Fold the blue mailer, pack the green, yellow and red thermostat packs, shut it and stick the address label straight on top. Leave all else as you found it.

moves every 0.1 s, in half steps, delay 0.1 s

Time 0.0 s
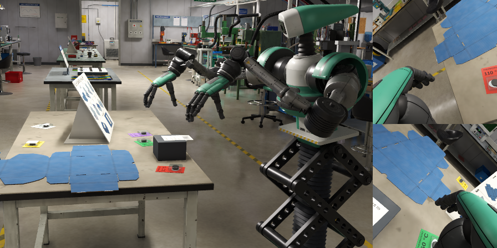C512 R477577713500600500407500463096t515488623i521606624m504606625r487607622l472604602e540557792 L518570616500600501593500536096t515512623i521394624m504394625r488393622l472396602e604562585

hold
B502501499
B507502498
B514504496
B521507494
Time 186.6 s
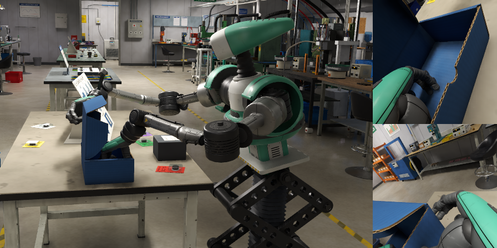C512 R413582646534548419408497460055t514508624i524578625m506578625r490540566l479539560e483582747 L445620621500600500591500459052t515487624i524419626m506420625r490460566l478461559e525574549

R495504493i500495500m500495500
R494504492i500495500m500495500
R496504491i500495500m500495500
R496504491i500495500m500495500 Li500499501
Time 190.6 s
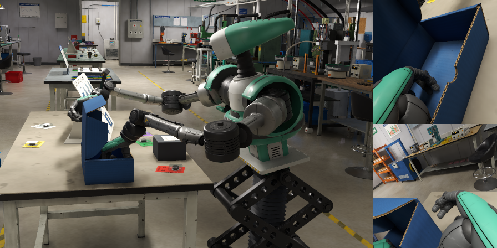C512 R413582656533548419408496460070t515502624i523589621m506584623r491540563l478540556e486581751 L445620621500600500591500459051t515486624i524420625m506419625r490460566l478461559e525574549

R508498575521494505500t500500501i501496504l500500502 L497432500i500499500m501501501
R535496554529490509500t500503500r500500501 L502398503500502500500t499505500i500500501
R550494533532488511500t500504500 L521390502t498507500i500501500m500501500e497452495
R552498525535486512500t500505500l500500501 L538398498i500501500e506454488
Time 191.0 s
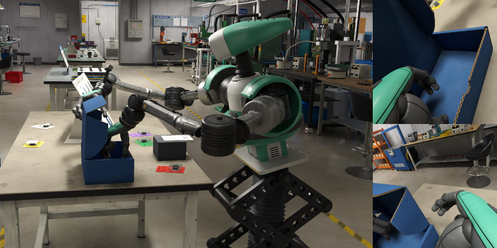C512 R417582670534562429411498455073t515501624i523588625m506588625r491540565l478540558e490577759 L445605621502600500591498458047t516481624i524419626m507419626r490460566l478461559e524570548

R549500522535486512500t500504500 L548424471499498498500t499504500e532466473
R545500519534486513500l501499501 L555452439499494498500e559480456
R543498516531486517500 L561468416500492497500e581486448
R541498513530486518500 L563478409500494497500
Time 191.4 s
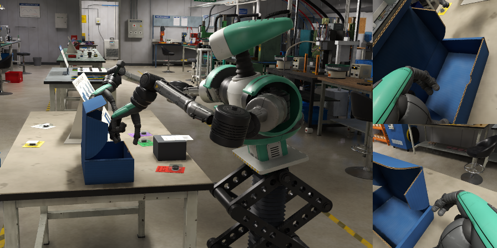C512 R427583676533580450415502447068t515505624i523588625m506588625r491540565l479539559e493571763 L455591613501600499592498461052t515487624i524420625m506420626r490460566l478461559e530562543

R534496510529486521500 L562476410500496500500
R532500507529486521500 L563478412
R529498507529484521500 L566478412500498497500
R528498505529484521500 L566478412
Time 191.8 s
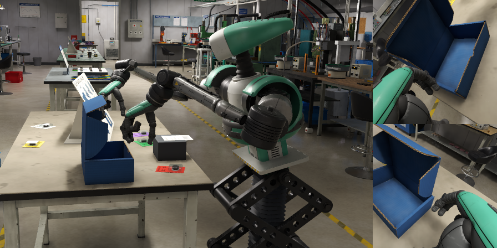C512 R433582679523593472421501439068t515505624i523588625m506588625r491540566l479539559e495568766 L468585594501600499593499463052t515487624i524420625m506420626r490460566l478461559e550560534

R533500509528486522500 L560480421
R543500516526488523500 L553484433
R550504543521496517500 L535490459
R552510574514502510500 L515496482
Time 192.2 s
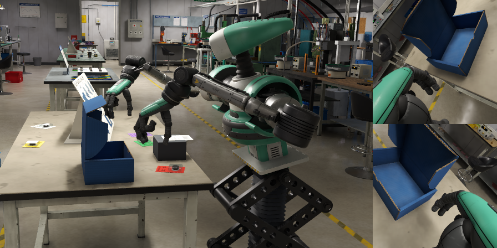C512 R441583682509599492427501432068t515505624i523588625m506588625r491540566l479539559e497566768 L480581579502600500593498464052t515487624i524420625m506420626r490460566l478461559e571558531

R545518595506508505500
R535522602505510504500
R529524604504512502500
R525526605503514500500e619444527
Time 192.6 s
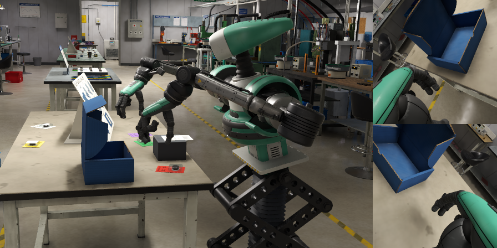C512 R449586702504600498423502437068t515505624i523588625m506588625r491540566l479539559e517557780 L481581578502600500593498464052t515487624i524420625m506420626r490460566l478461559e573557531

R523528606503514500500 L500500500
R523532606501514502500
R524542600504514502500
R524550593504514502500
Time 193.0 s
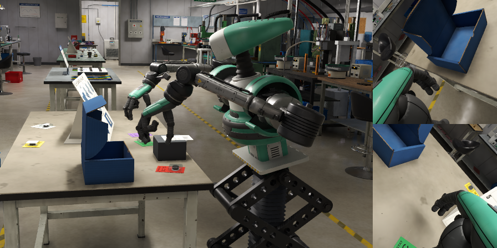C512 R454593724503600499417501445068t515505624i523588625m506588625r491540566l479539559e542546784 L481581578503600500593498464052t515487624i524420625m506420626r490460566l478461559e573557531

R520558574506512501500
R515562553506510501500
R508544529503506500500
R502518510
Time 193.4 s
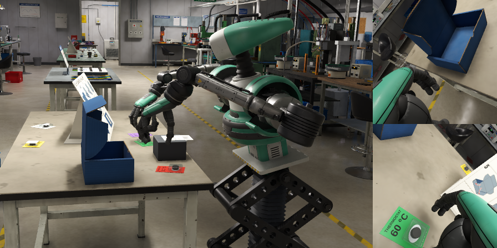C512 R458605738502600501412502452068t515505624i523588625m506588625r491540566l479539559e554541782 L481581578502600500593498464052t515487624i524420625m506420626r490460566l478461559e573557531

hold
R502500499
R502502499
R499522496500500503500
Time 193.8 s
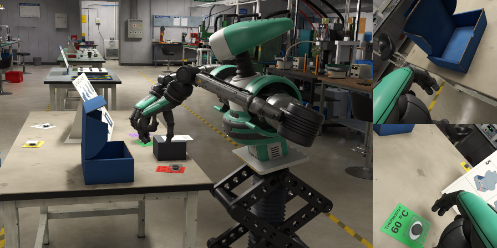C512 R458606739502600501412502452068t515505624i523588625m506588625r491540566l479539559e554540781 L481581578502600500593498464052t515487624i524420625m506420626r490460566l478461559e573557531

R498546490
R499556488498502501500e485508506
R498548494
R499536498
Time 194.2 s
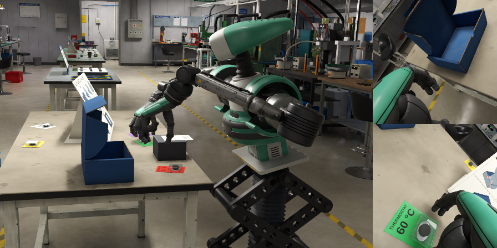C512 R458615737500600500412501453068t515505624i523588625m506588625r491540566l479539559e552541782 L481581578503600500593498464052t515487624i524420625m506420626r490460566l478461559e573557531

R500528500
R501518502
hold
hold
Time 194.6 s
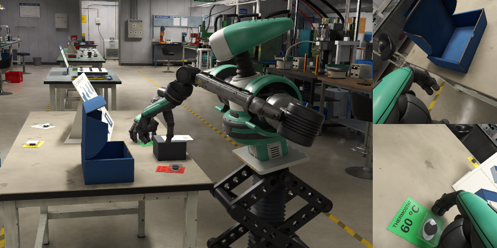C512 R458620737500600500412500453068t515505624i523588625m506588625r491540566l479539559e550542782 L481581578503600500593498464052t515487624i524420625m506420626r490460566l478461559e573557531

hold
Rt500505500i500495500m500496500
Rm500495500
Rt500505500i500495500m500495500
Rt500505500i500495500m500495500
Ri500495500m500495500
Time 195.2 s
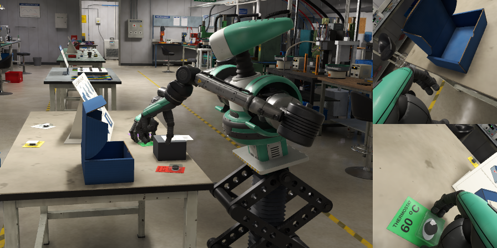C512 R458620737500600500412500453059t515510624i523583625m506584625r491540566l479539559e550542782 L481581578503600500593498464052t515487624i524420625m506420626r490460566l478461559e573557531

Rt500504500i500495500m500495500
Rt499504500i500495500m500495500
Rt499504500i500495500m500495500
Rt500499500i501500500m500498500
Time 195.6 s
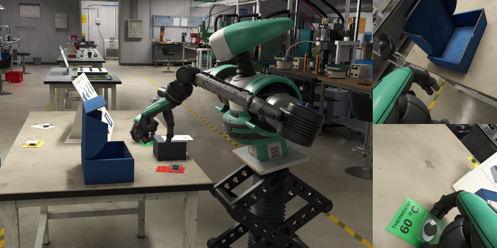C512 R458620737500600500412500453049t515514624i523577625m506578625r491540566l479539559e550542782 L481581578503600500593498464052t515487624i524420625m506420626r490460566l478461559e573557531

Rt501504500i500499500
Rt501509499i500497500m500498499r499500497l500500498
Rt501510499m500497499
Rt500510499i500495499m500495499r500500497l501500497
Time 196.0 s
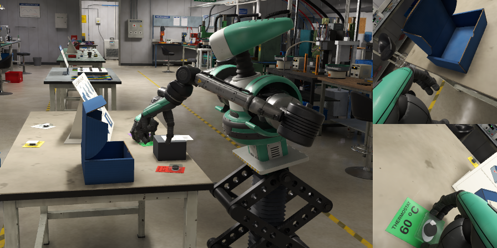C512 R458620737500600500412500453047t515515624i524576626m506577625r490540565l479539559e550542782 L481581578503600500593498464052t515487624i524420625m506420626r490460566l478461559e573557531

Ri499494499r500500497
Rl501501498
Rr500500497l500500498
Rl500500498
R502492499r500501497l500500498
